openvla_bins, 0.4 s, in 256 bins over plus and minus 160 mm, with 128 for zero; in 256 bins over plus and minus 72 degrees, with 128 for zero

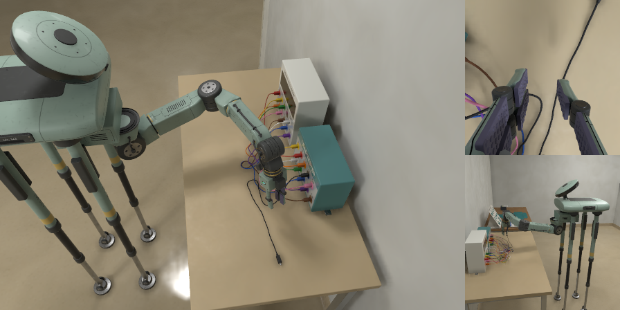R 157 169 1251, 14 77 63, -81 45 -38, 34. Base. Camera 1175, 0 -64 -77

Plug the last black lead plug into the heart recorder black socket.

130 202 88 128 143 146 72 128 128 128
